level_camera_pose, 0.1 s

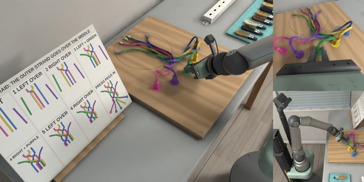R 194 723 755, -46 66 59, 78 0 62, 17. Camera 751, 0 75 66, 100 0 0
R549681439454566559578500562017

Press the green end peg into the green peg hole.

R549681439454567558578500562030
